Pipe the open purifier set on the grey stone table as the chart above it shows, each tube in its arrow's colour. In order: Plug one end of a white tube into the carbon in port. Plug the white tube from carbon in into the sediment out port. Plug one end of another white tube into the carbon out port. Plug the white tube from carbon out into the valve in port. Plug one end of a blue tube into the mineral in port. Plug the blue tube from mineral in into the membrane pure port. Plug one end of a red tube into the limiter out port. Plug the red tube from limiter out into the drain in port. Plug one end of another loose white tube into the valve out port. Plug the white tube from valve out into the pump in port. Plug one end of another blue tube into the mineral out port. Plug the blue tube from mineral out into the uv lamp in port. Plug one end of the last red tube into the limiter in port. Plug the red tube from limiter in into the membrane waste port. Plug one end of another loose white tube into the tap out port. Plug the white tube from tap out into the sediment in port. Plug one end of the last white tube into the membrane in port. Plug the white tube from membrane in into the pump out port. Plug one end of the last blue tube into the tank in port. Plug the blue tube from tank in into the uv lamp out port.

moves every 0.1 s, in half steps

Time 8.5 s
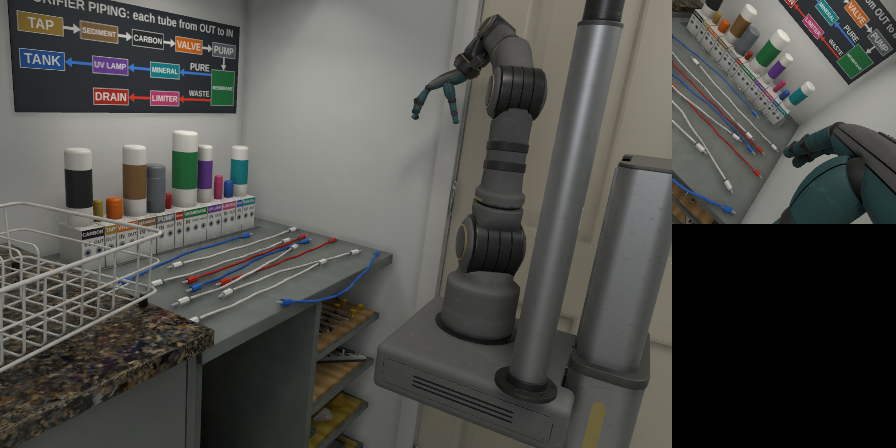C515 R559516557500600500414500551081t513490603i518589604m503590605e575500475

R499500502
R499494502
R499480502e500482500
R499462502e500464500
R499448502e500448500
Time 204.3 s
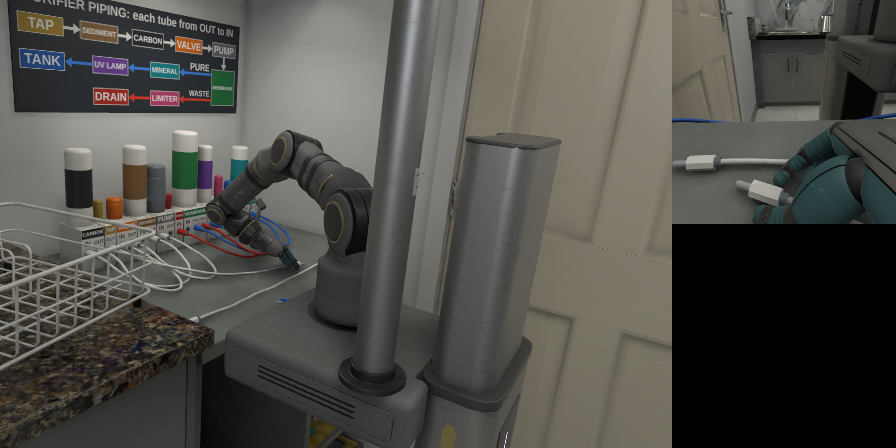C515 R483612555557571542559501419012t513522604i513556605m505537562e483539507

hold
Rt499505500
Rt499505500i500496500
R501498503t499504500i500496500
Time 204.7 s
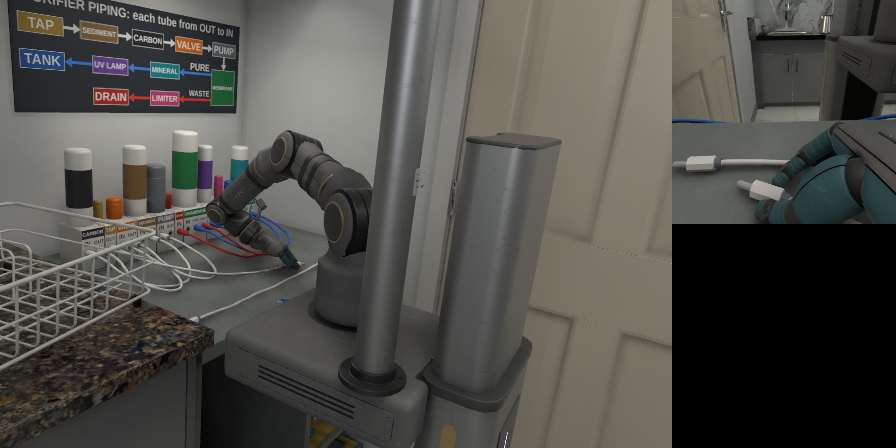C515 R483612555557571542559500419006t514527605i513553605m505537562e483539507

R499490502t499505500i500495500
R496476500t499502500i500498500
R488460497499496502500t501512496i502488496m500500499
R469446493499486502500t503521491i504480491m500500497
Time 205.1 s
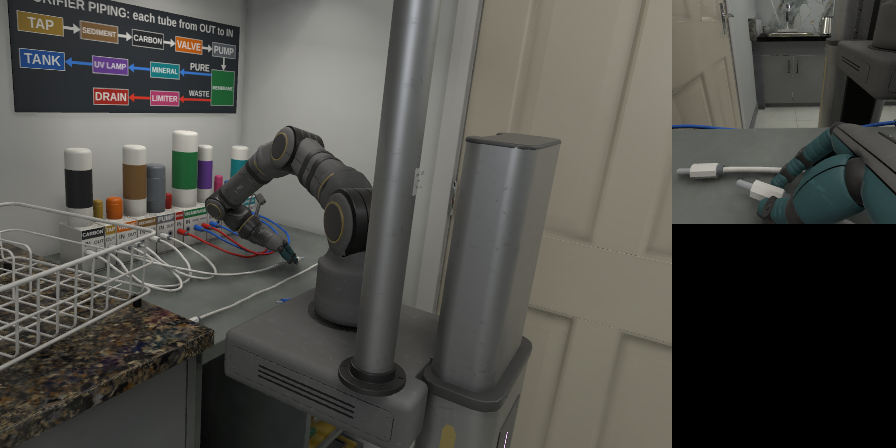C515 R482608555556571543560500420003t513529605i513551606m505537562e484537506

R451442488499474502500t502517493i503484493
R431444483498458503500t502517493i501483493m500500497
R417448479496446502500t503516494m500500497
R406456477495434504500t505516494
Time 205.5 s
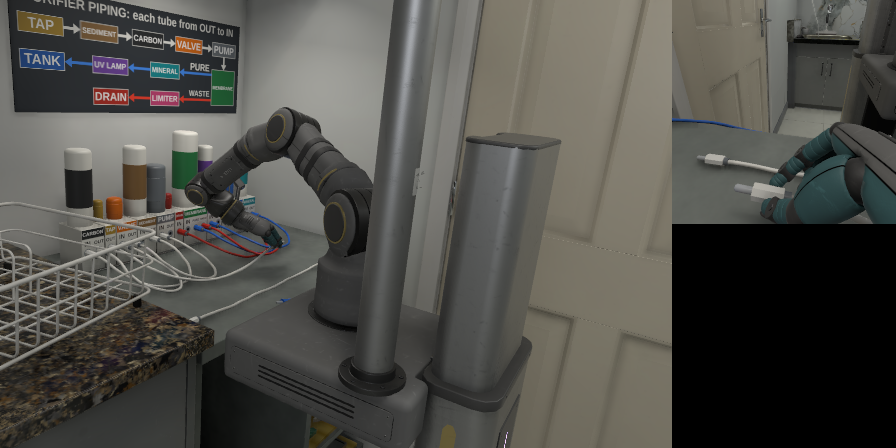C515 R472599553545572552575501434002t511530604i515551605m505537558e481528501

R399462477497428505500t506517494i501484494m500500497
R399470477496424507500
R398476479496424507500
R398482479496422507500t503519493i503482493m500500498
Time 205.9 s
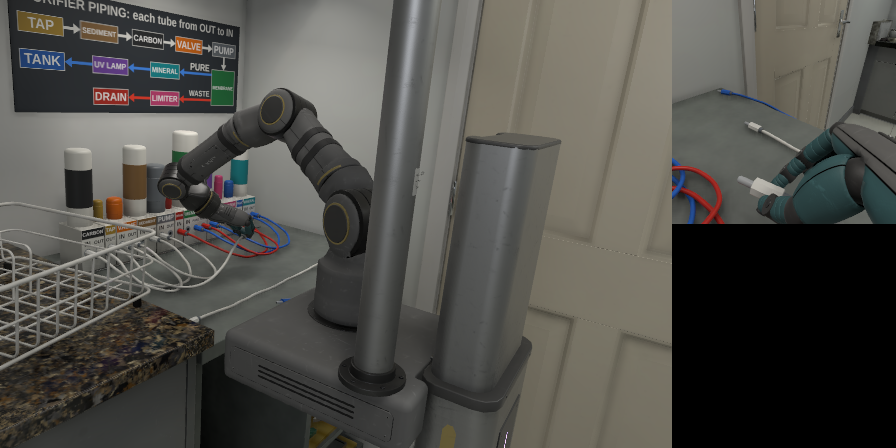C515 R451593549512575565598503479002t515530604i513551605m506537555e479519494

R396486482496422507500t502517494i503483494m500500498e502468473
R396488482496422507500m500500498e505472480
R395492484496422507500m500501498
R395498484496422507500t502520492i504479492
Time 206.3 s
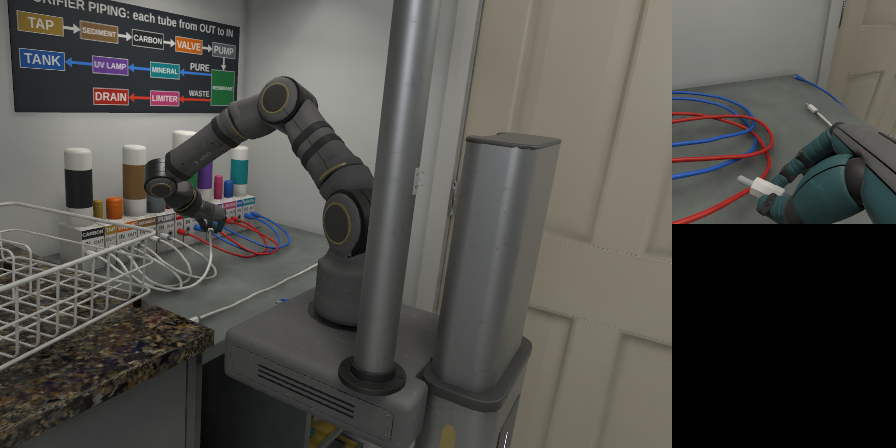C515 R431592546479577561597506525002t515530604i513551606m506538553e479515490

R395504487496422507500t502523490i504476489
R399510489496424507500t503526488i506473487
R405516493496426507500t503529485i506471484
R418526496496432507500t504532482i507468481
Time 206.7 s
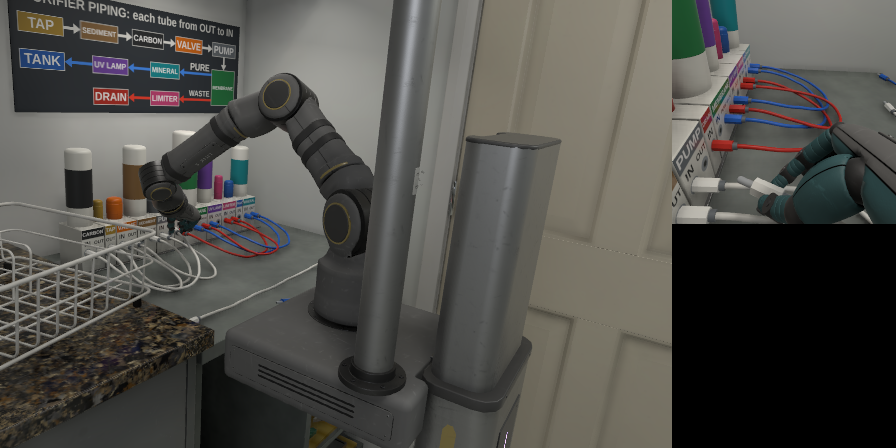C515 R413594543452577543575511565002t515530604i513551605m506538552e479513488

R430534499496440507500t504533481i507467480
R448536503497454505500
R466534505498466503500
R481528507
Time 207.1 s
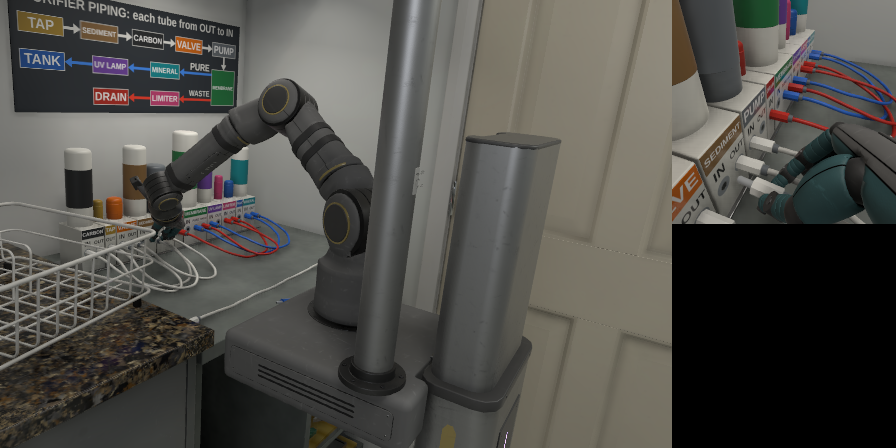C515 R403600543441576527555513583001t515531604i513551605m506538552e479515491

R490518505501492503500t503530484i506469483
Rt502523489i505476488
Rt501516494i503482493m500500499
Rt500515494i503483493
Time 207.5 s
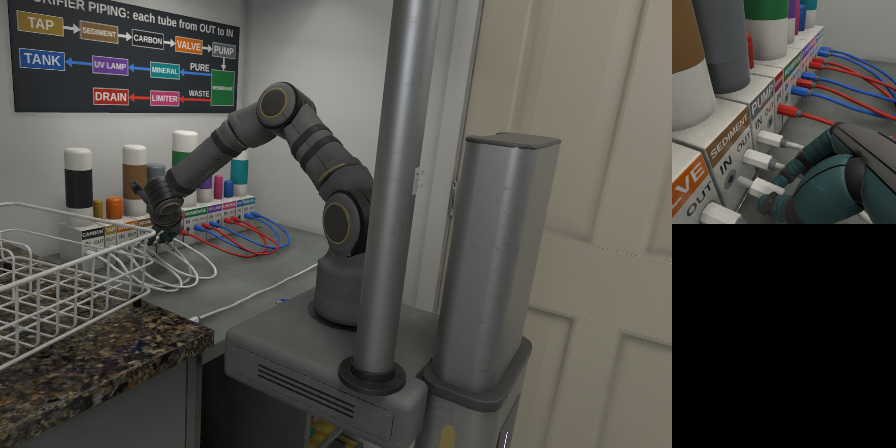C515 R402602543440575526553514584002t515530604i513551606m506538552e478517491

R502500501
Rt501516494
hold
hold
R496500502500498500500
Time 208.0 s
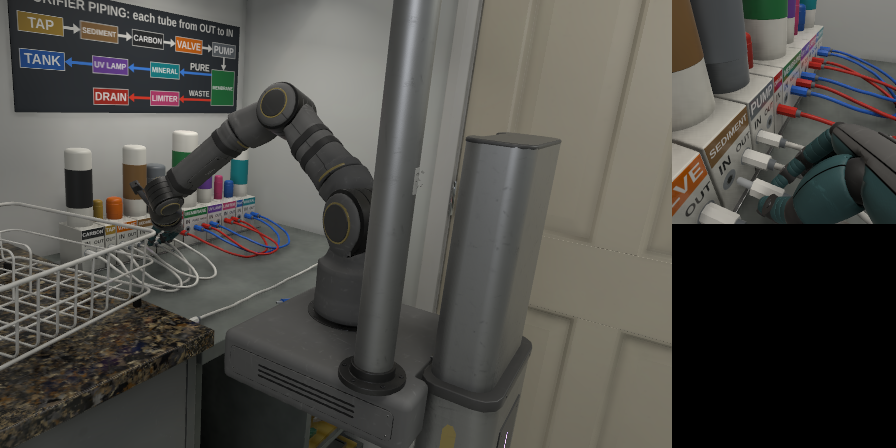C515 R402602543440575526553514584003t514530604i513551605m506538552e478517492

R493502503
R490502505
R490502505
R490500505
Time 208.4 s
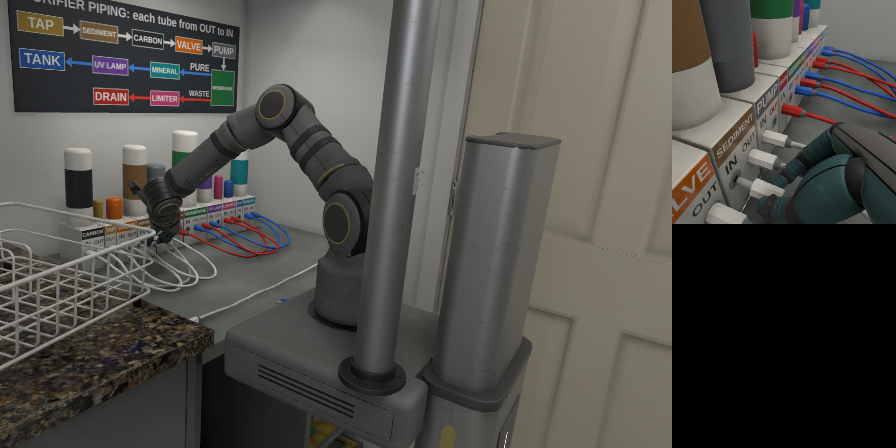C515 R401602544439575526552514584003t514530604i513551605m506538552e478518492

R492500505
hold
hold
hold
R495498504
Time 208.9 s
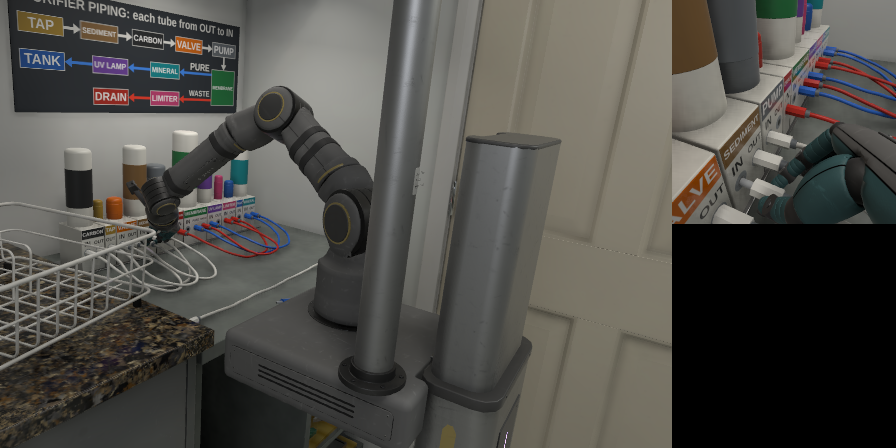C515 R400602544440575526552514584003t514530604i513551605m506538552e477519492

R494496506
R489496507499498502500
R484498507t502520492i504480492m500500501
R480498506t503524490i504477490
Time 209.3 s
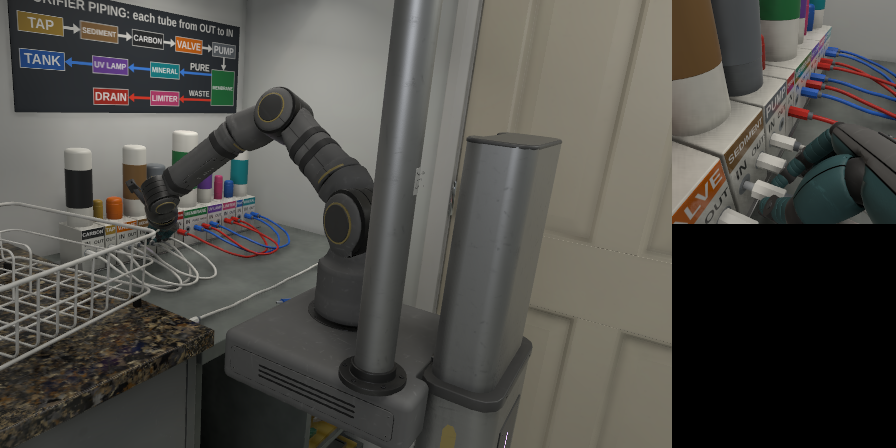C515 R399601545439575525552514584002t513530604i513551605m506538552e477519492

R475500506t504527488i505474487
R475500503501498503500t504529485i506471484
R472500504501496503500t505531483i507468481
R470500503t505533481i507466480
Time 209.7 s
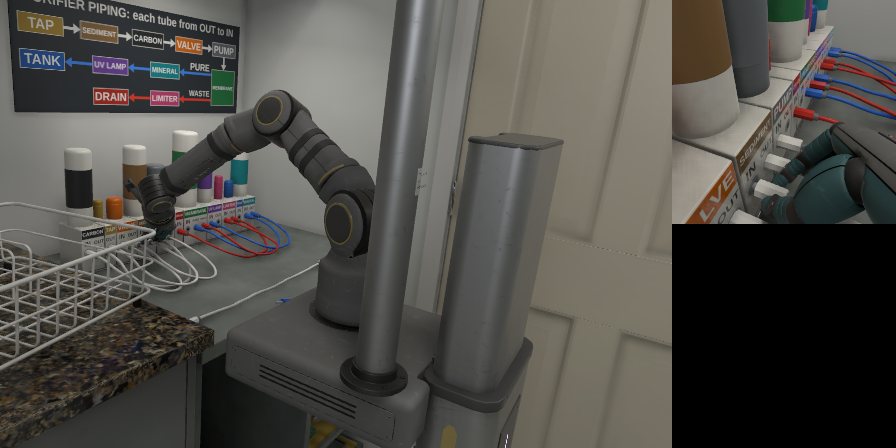C515 R398601545439575525552514584001t512531604i513552606m506538552e476521492

R468500502t506532482
R467502501
R468502499500494504500
R471500498500494504500
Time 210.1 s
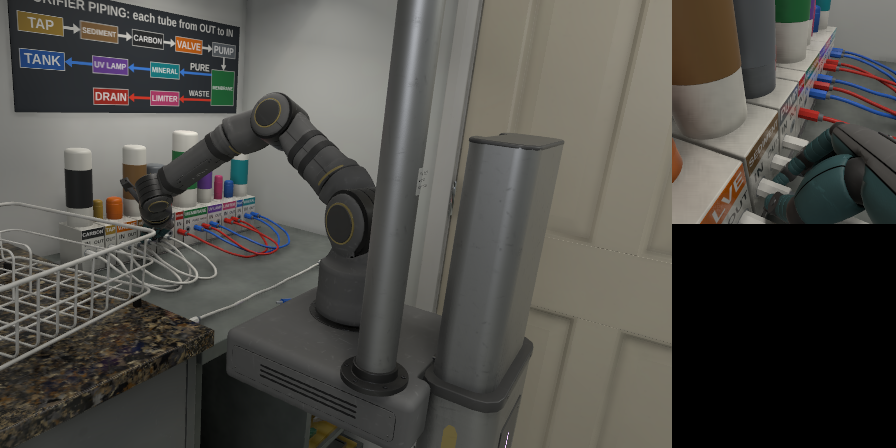C515 R396601546439575526552514584000t511534603i512554606m506538552e475522493

R471498498
R477498500
R483500501499496502500
R491502504500496500500
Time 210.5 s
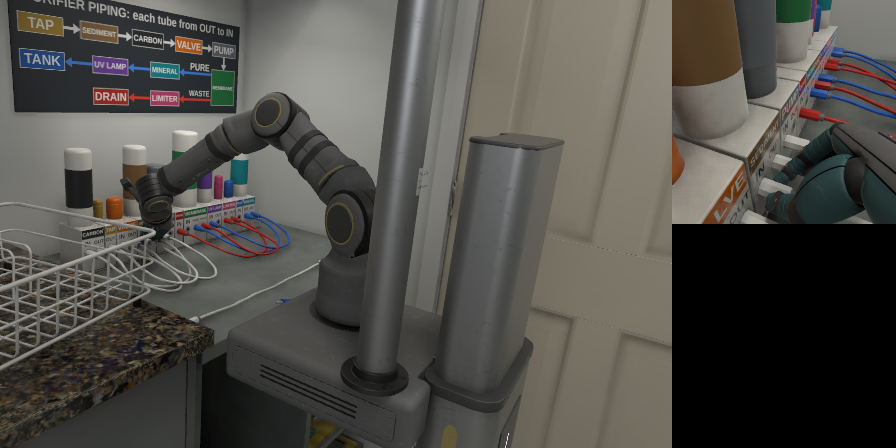C515 R396601546439575525552514584000t510535603i512555606m506538552e475522493

R495502504500498500500
R501504506500498500500
R506504506500500500500
hold
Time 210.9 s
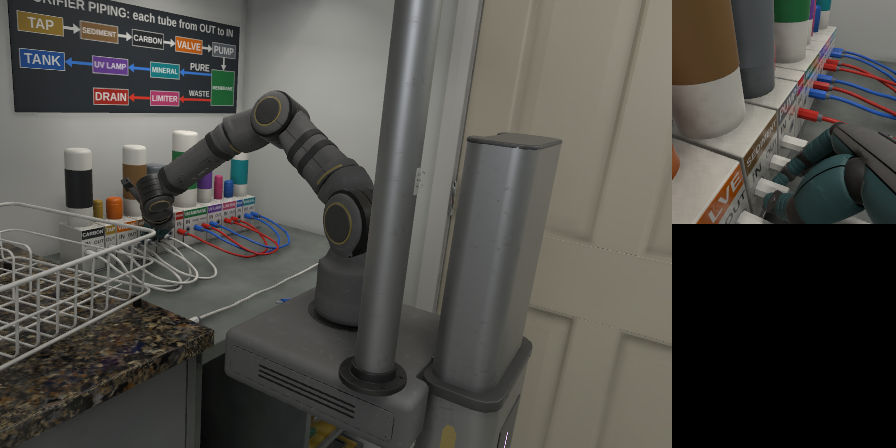C515 R396601546439575525552514584000t512534603i513554606m506538552e476521492

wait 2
Rt503525487i505473487
R502502504t501509497i502490497
Rt500499500i500501500
Ri500502500
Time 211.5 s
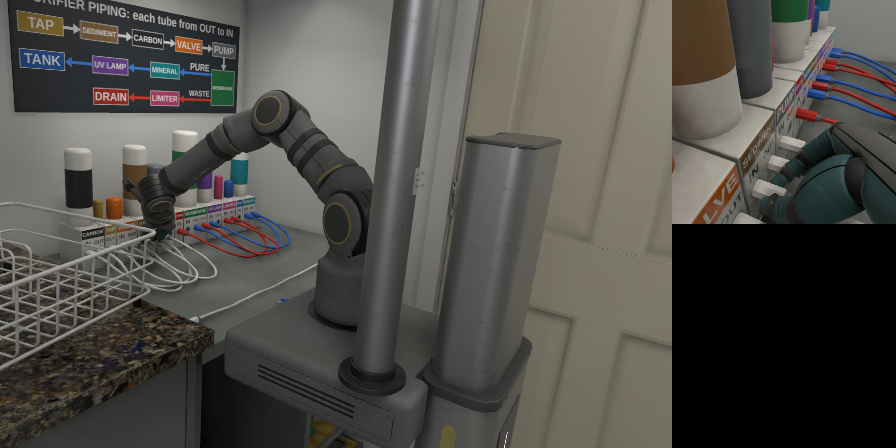C515 R397601546439575525552514584003t513530604i513553606m506538552e476521493

R502498504t500499500i499503500
R505492503i499503500
R514478500500504500500t500498500i499505500
R528464494500510500500t500498499i500505500
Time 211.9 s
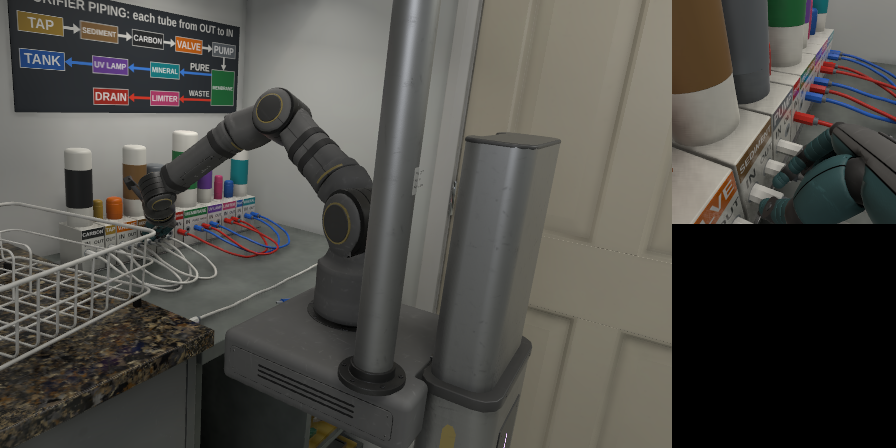C515 R398599546439575526553514584006t512529604i512556606m506538552e477520492

R544454482501522498500
R559454473502536497500t500497500i500499500m500499503
R572462464503552495500i500497500m500500505
R579470460504562493500i500496500m500500505
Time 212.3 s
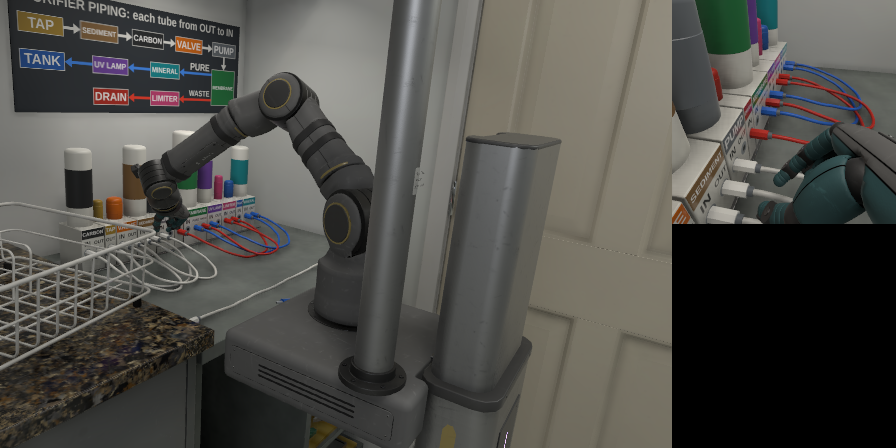C515 R409592542448576540570512570009t512526604i513556606m506537556e480513488

R584478456504570493500m500500504
R586484457504574493500t500499500m499501503
R587492455504576493500m500500502
R585496454505576491500m500500502
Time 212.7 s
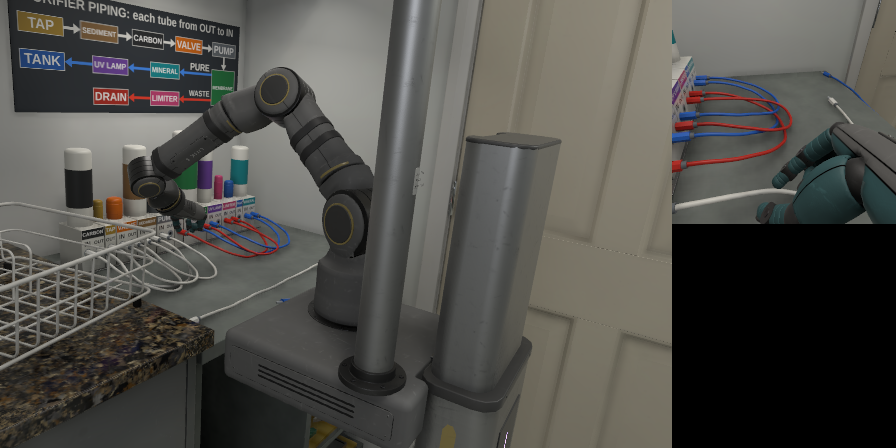C515 R424589535472576559594508534009t512525604i513554606m505538559e478511484

R587500455505576491500e483518504
R586504457505576491500
R585508458505578491500m500500501
R582512459505576491500
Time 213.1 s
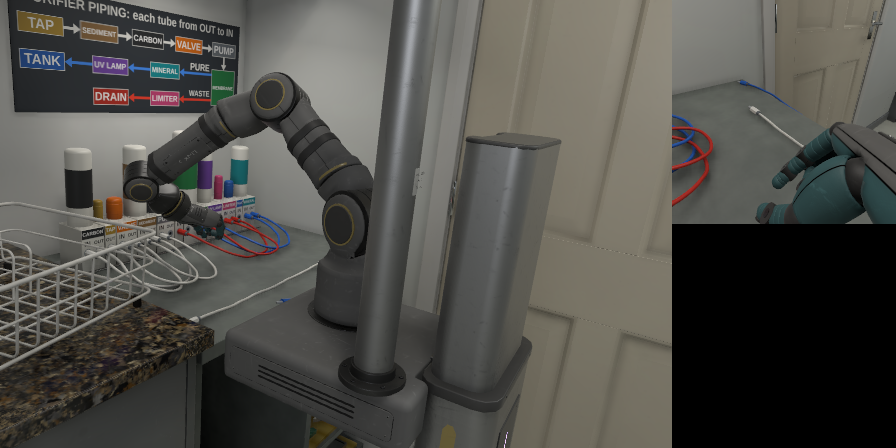C515 R440590527504574567599503490009t512525604i513554606m506538561e476513485

R575516462504572493500m500500501
R569516468504566493500
R556518474503556495500
R543520480503542495500m500499501
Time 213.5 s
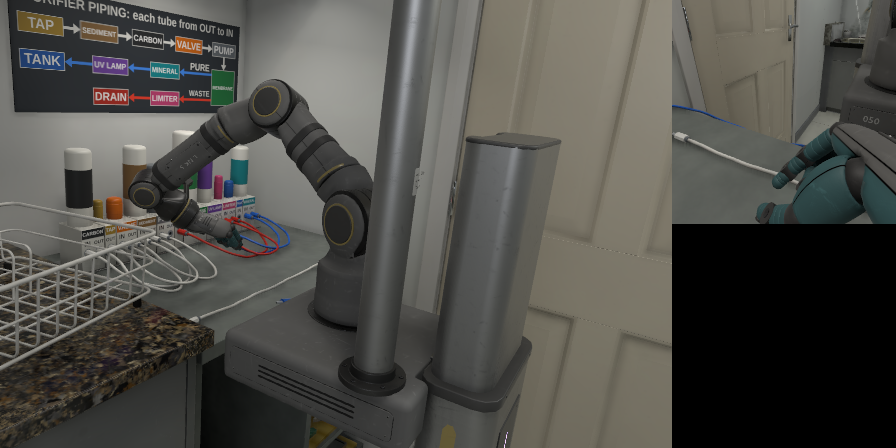C515 R452593521531572562589501454009t512525604i513554606m506537561e475516487

R529518487502526497500
R516514493
R506508499500504500500
hold
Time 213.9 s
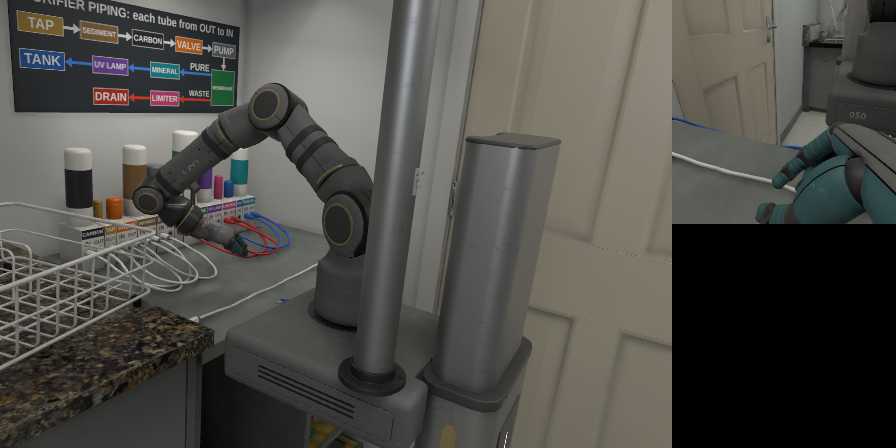C515 R455595520537571560585500447008t512525604i513554606m506537562e475518489

hold
hold
B500499500
B498493500
B494481500
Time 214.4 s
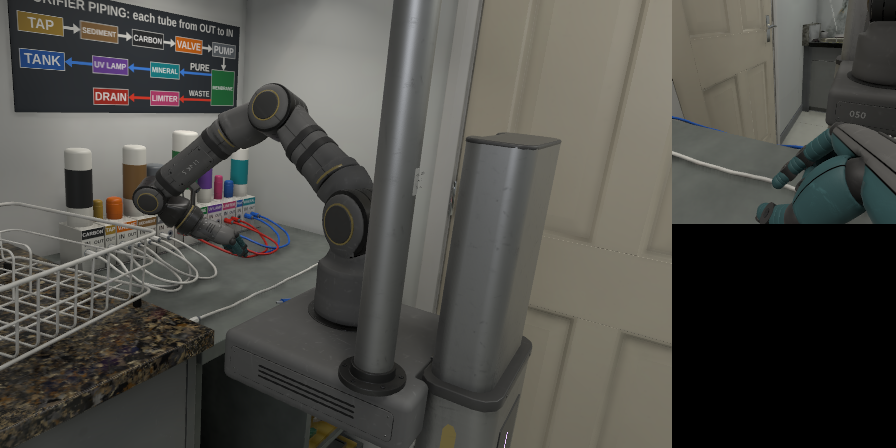C515 R455595520537571560585500447008t512525604i513554606m506537562e476518489

B490467500
B486454500
B483445500
B482441500
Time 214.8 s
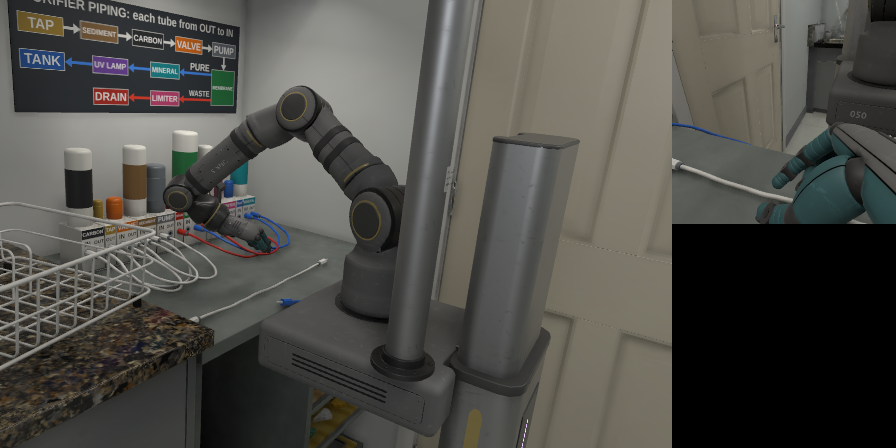C515 R466595530537571560585500447008t512525604i513554606m506537562e489518501

B482440500
B483442500
B484448500
B487458500
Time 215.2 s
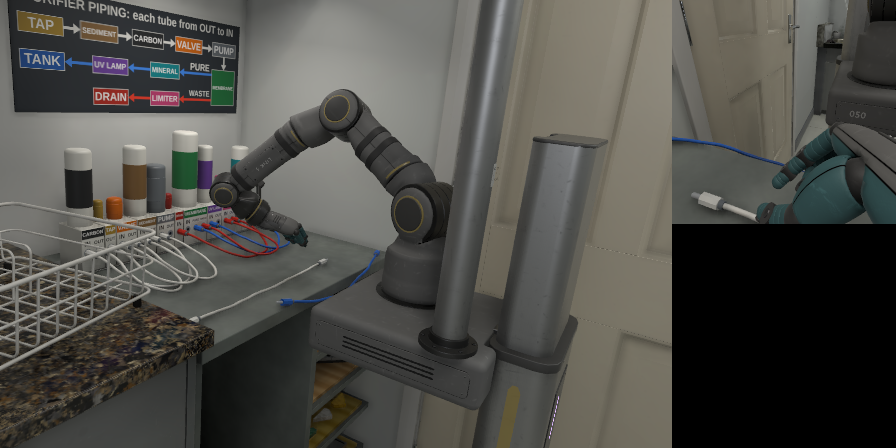C515 R488595549537571560585500447008t512525604i513554606m506537562e508518518

B491470500
B495484500
R497500498
hold
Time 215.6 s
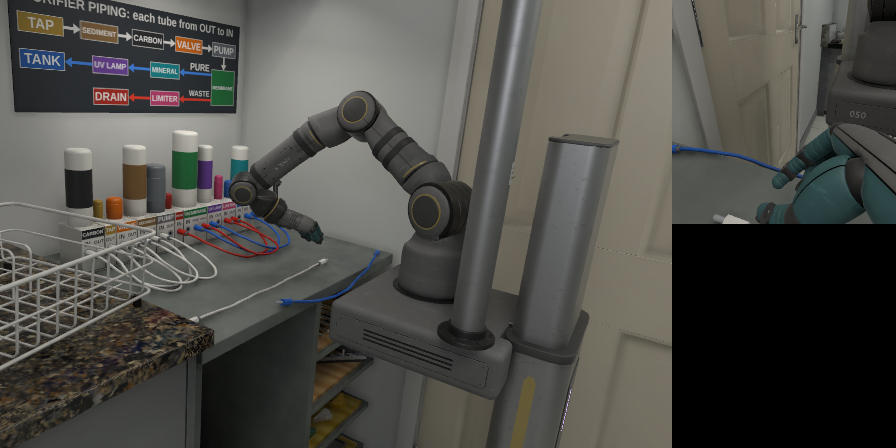C515 R495595555537571560585500447008t512525604i513554606m506537562e514518523

hold
hold
R502502504
R506514509t501498500i500502499
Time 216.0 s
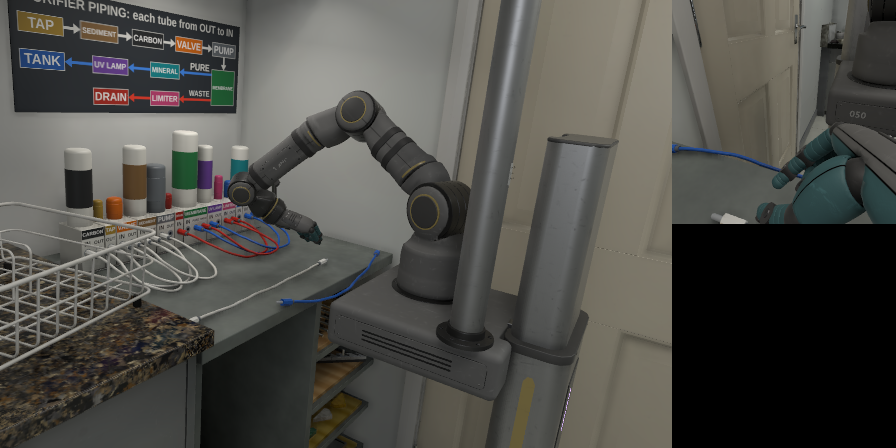C515 R494595554537571560585500447008t512525604i513554606m506537562e514518523

R511528516500498500500
R518546528
R523558535500496500500t500499500i500501500
R523562535
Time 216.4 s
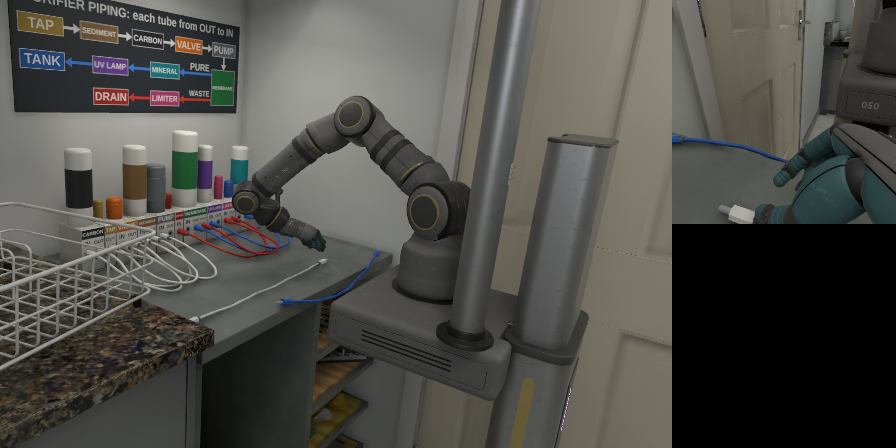C515 R497602558537571560585500448011t513523604i513556605m506537562e514521526

R522556533500496500500
R517544522
R512532515
R506522509
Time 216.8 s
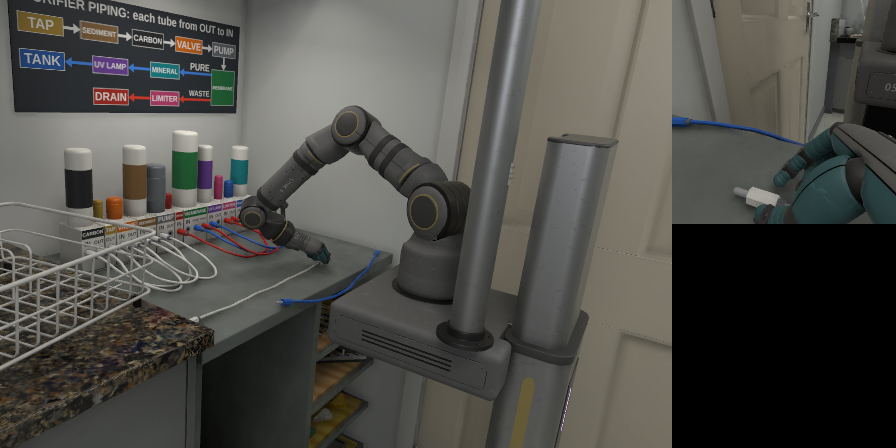C515 R500611563536571561586500450011t513523604i513556605m506537562e513526528

R503514507
R501508506
R501504503
hold
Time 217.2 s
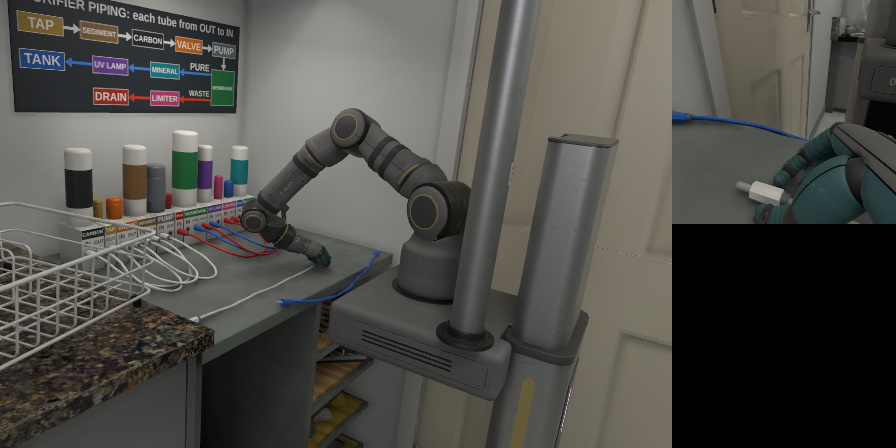C515 R500612563536571561586500450011t514523604i513556605m506537562e513527529

Rt499499501
hold
Rt499501500i500499500
Rt499505500i500496500
R502504504
hold
Rt499505500i500495500
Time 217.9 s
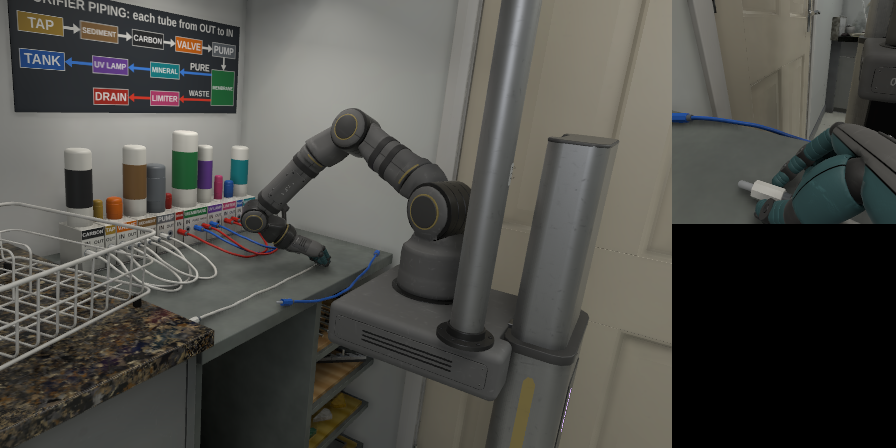C515 R500612564536571561586500450006t514527605i513554605m506537562e513527529

R499496502t499505500
R497486501t498505500i500495500
R489466503499496502500t499507498i500493498
R477446502499490502500t502517493i503483493m500500498
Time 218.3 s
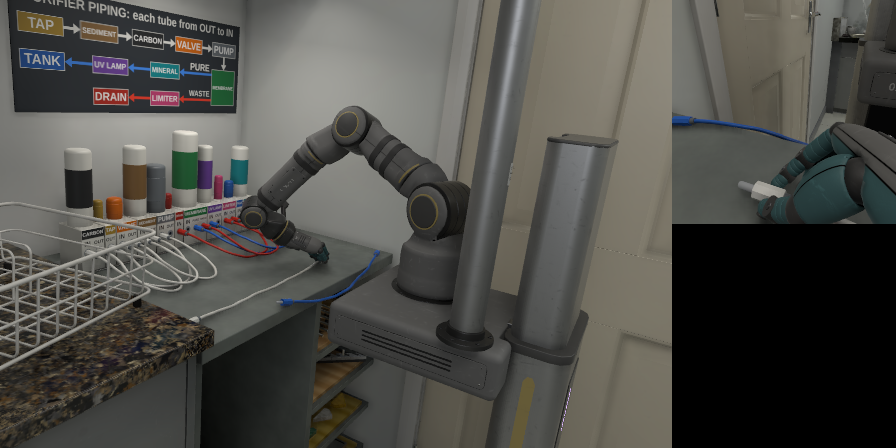C515 R499609564535571561587500451003t513529605i513552606m506537562e513525528

R452436505499478502500i503483493m500500497
R428434507496466502500t502518493i503483493
R405442509495450504500m500500497
R392450511495440504500m500500497
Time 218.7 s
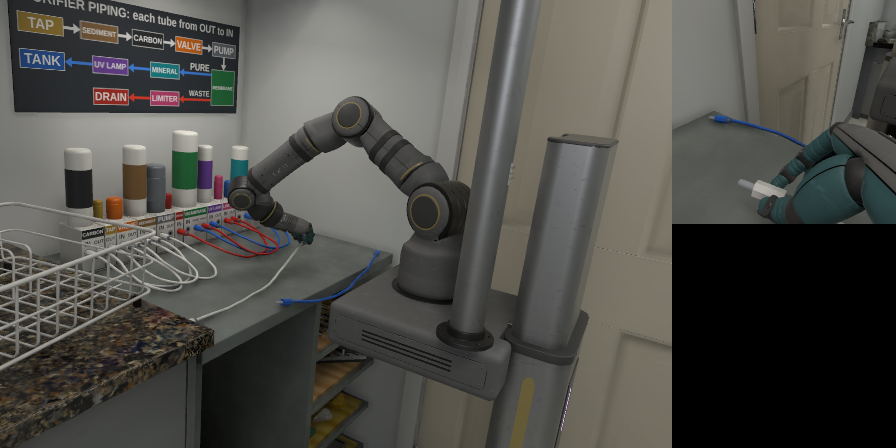C515 R486598565519573566596501471002t513529605i513551605m506537559e513521524

R384460513496432507500t503521492i504480492
R379466512496428507500t502520492i503482493m500500497
R378474514496426507500t503523490i504479491
R377482516494426506500t503526488i505475488m500500497
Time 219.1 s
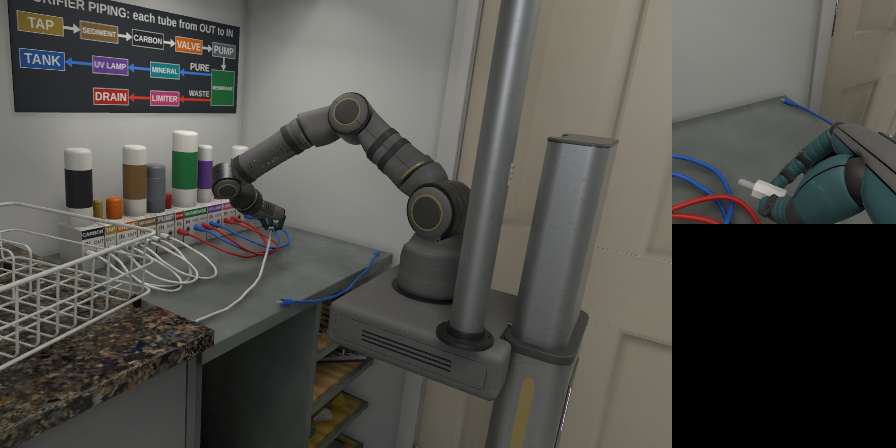C515 R467593567493575566600504507002t513530604i513551605m506537556e510519520

R376488517494426506500t504529486i506472486
R377494520494426506500t504531483i506469483m500500498
R377502520495426509500t505534481i507467481m500501498
R379512521495428509500
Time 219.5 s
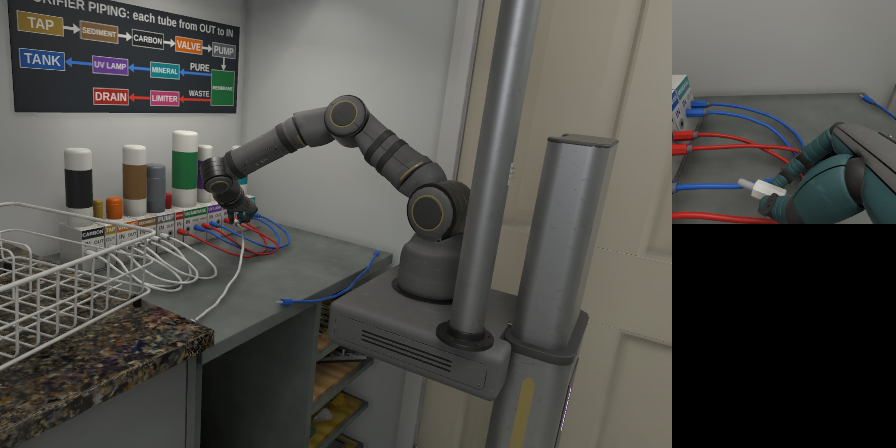C515 R442592570460576551584508553001t513531604i513550605m506537553e508521519

R389522520495430509500
R403532520496436507500
R426538517496446507500
R446540516497460505500
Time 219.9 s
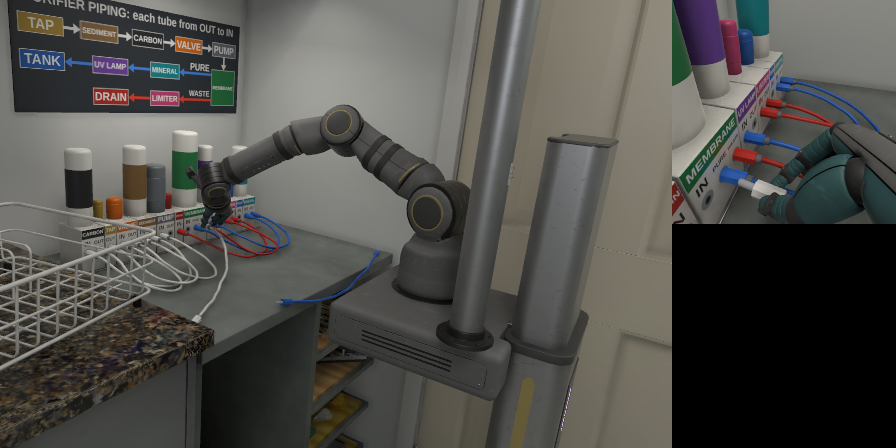C515 R425597572443576531560513579001t514530604i513550605m506538552e507526521

R468536511498474503500
R484526507
R495514504t504531483i506470483
Rt503525489i504476489
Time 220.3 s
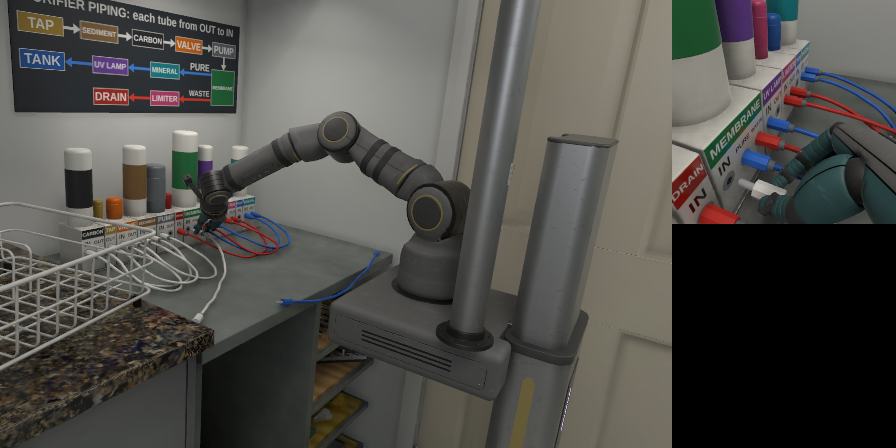C515 R421602573440575526553513584001t514531604i513550605m506538552e506529523

Rt503517493i503483493m500500499
Rt502517494
Ri502483493
Rm500500501
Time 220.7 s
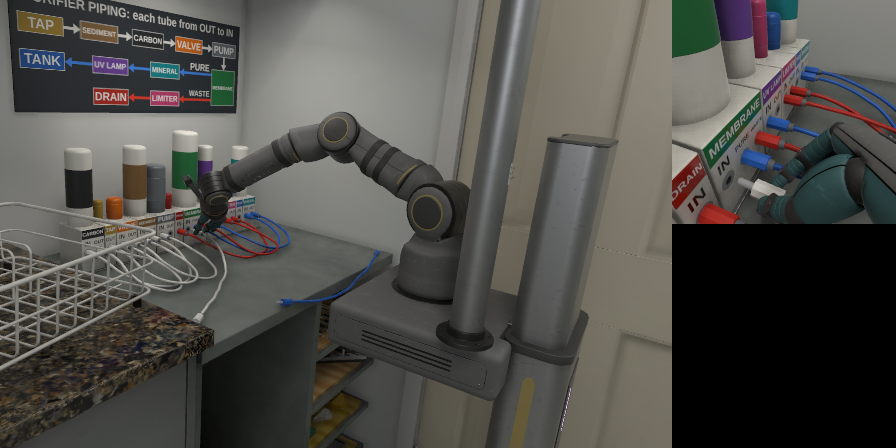C515 R422602573440575526553514584002t514530605i513551605m506538552e506529523

hold
hold
R496498502
R491500504
R488500504
